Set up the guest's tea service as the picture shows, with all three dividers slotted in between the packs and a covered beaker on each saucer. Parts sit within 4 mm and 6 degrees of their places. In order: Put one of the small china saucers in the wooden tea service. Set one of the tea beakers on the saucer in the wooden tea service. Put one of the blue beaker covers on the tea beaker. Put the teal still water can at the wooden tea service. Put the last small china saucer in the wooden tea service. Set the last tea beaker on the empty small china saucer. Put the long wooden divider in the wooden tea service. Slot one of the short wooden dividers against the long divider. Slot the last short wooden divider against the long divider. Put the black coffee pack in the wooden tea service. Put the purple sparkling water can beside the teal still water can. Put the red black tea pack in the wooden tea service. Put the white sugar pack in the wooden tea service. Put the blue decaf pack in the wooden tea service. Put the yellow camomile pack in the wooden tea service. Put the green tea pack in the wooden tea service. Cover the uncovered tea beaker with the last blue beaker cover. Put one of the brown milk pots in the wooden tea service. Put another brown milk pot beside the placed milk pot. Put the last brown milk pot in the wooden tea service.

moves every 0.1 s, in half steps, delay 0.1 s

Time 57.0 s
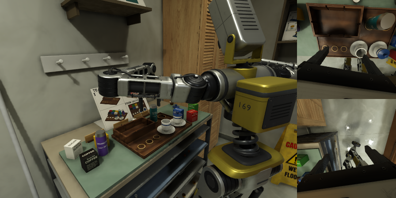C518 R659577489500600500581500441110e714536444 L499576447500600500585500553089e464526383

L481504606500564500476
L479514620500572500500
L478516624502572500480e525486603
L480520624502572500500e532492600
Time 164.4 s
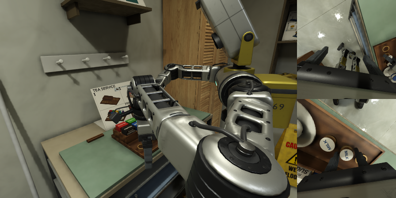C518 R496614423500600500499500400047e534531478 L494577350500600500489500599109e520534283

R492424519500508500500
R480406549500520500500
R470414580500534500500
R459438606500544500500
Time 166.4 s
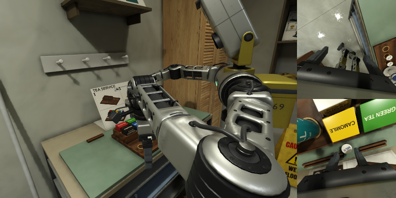C518 R472606485500600500423500436047e542533492 L494577350500600500489499599109e520534283

R500546498
R500540500500500500497
R500526500500500502496
R500514500
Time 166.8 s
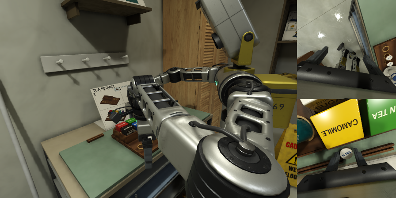C518 R472615485500600500423500436043e541538491 L494577350500600500489499599109e520534283

R500504502500500500497
hold
R500500500500500500497
hold
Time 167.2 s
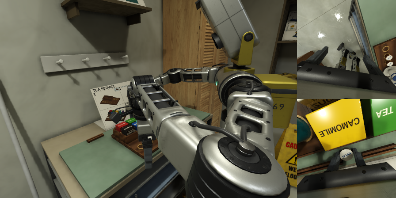C518 R472616485500600500423500436038e541539490 L494577350500600500489499599109e520534283

R500500500500500500497
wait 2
R500496500500500500496
R500474500500500500509
R500448498
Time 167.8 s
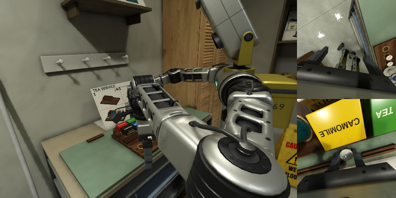C518 R472616485500600500423500436037e541539490 L494577350500600500489500599109e520534283

R502420492500498500500e506448511 Le498500500
R504404480500494500500
R509404455500484500500
R514420427500476498500
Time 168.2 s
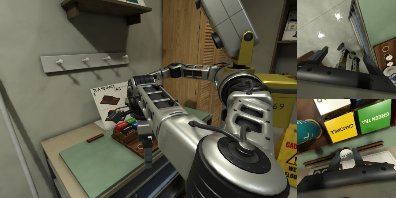C518 R472601483499600500424500435037e542530493 L494577350500600500489500599109e520534283

R519452402500466498500
R520480384498460500500
R524496378498458500500
R522500376500456500500
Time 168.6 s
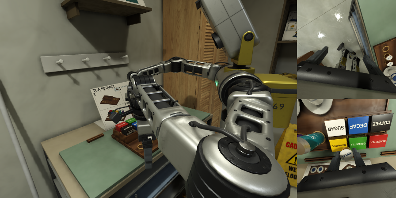C518 R476590464500600500441500419037e542522491 L494577349500600500489500599109e520534283

R522504374500456500500
R522508376500458500500
R523524380498460500500e469506441
R522540384498460500500
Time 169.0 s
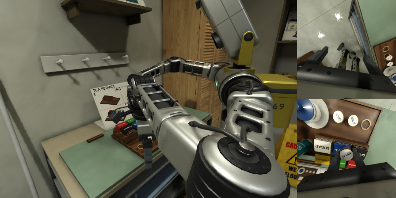C518 R481590438500600501470500405037e536521482 L494577349500600500489500599109e520534283

R520560398500464500500
R516572416500470500500
R510570447500482500500
R505556476
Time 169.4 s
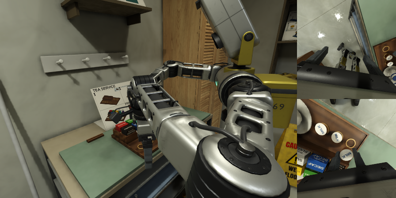C518 R485602416500600500496500400037e530527468 L494577349500600500489500599109e520535283

R501532496
hold
hold
hold
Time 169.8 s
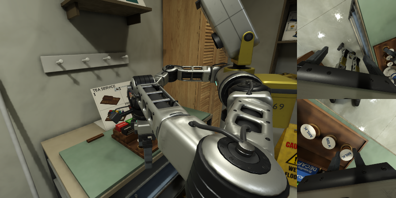C518 R486610413500600500499500400037e529532465 L494577350500600500489499599109e520535283

R498498500500498500500
hold
hold
hold
R500514500
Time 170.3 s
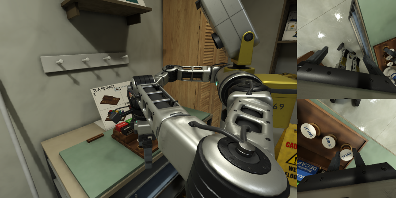C518 R486609413500600500500500400037e529531465 L494577350500600500489499599109e520535283

R500526500
R500526500500502500500
R500516500
hold
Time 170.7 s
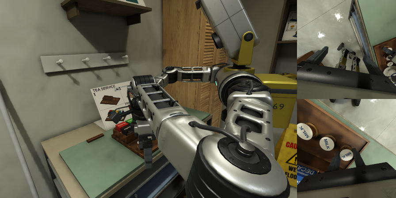C518 R486613413500600500499500400037e529534465 L494577350500600500489500599109e520535283

hold
hold
R500502500498500500510
hold
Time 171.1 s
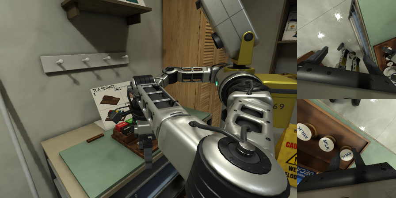C518 R486614413500600500499500400040e529534465 L494577350500600500489499599109e520535283

R500500500500500500500
hold
R500484502
R501458504
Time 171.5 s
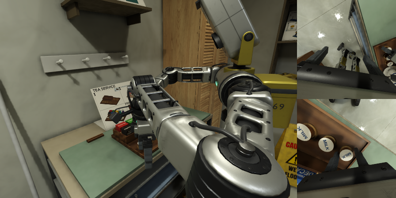C518 R486614413500600500499500400047e529534465 L494577349500600500489499599109e520535283

R516438521
R543432553
R564440580500500500521
R577452594
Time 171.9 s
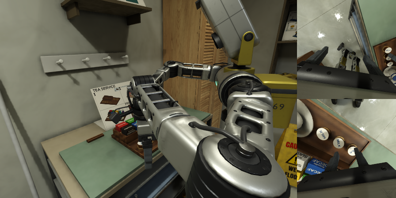C518 R492601420500600500499500400047e532526473 L494577349500600501489499599109e520535283

R583460600500500498520e570456603
R582462601
R582464601500500498512
R582464601
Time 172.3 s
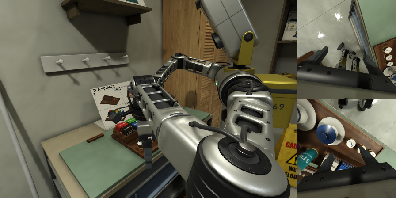C518 R508592441499600500499500400091e546517495 L494577349500600501489499599109e520535283

R584466604500500498511
R584468604
R584470604e635506563
R584474604e645516552
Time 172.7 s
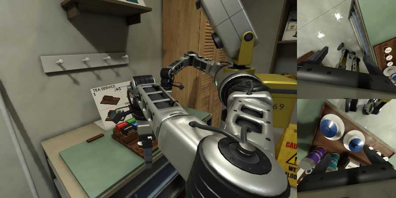C518 R526585463499600500499500400102e571515513 L494577350500600501489499599109e520535283

R584478604500498498508e649532539
R586480604
R586482604
R582482603
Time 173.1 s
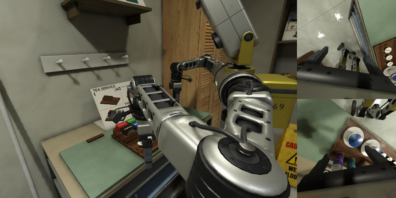C518 R544580484499600499499499400110e602522522 L494577350500600501489499599109e520535283

R572486591
R556490570
R534494543
R515496519
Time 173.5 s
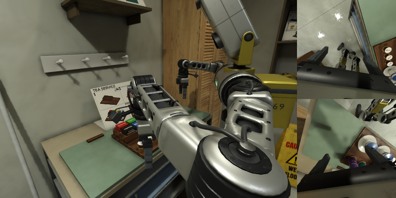C518 R557577501500600499499499400110e625535519 L494577350500600501489499599109e520535283

hold
hold
hold
hold
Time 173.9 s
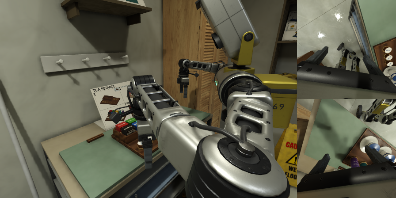C518 R558577502500600500500500400110e627536518 L494577350500600500489499599109e520535283

hold
hold
hold
hold
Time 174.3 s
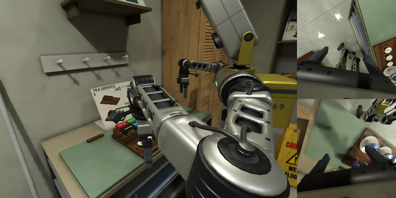C518 R558577502500600500499500400110e627536518 L494577350500600500489499599109e520535283

hold
hold
hold
hold
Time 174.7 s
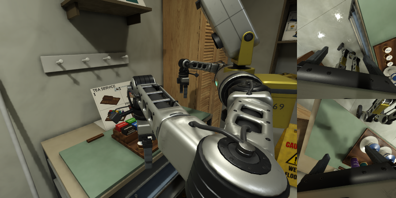C518 R558577502500600500499500400110e627536518 L494577350500600500489499599109e520535283

done
